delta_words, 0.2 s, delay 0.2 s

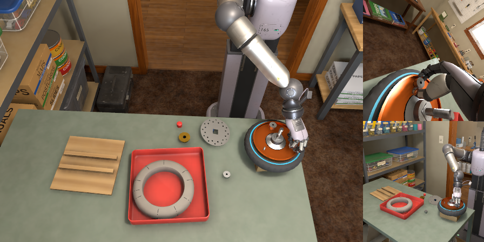R 378 862 522, 0 100 1, 33 1 -94, 28, tips 12 19 104, 20 59 105, 5 60 105, -8 34 54. Base. Camera 984, 0 81 58, 100 0 0

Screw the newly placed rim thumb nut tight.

R left 2 near 3 ccw 45 close 1t500500500i500500500m500500500r500500500 B500500500
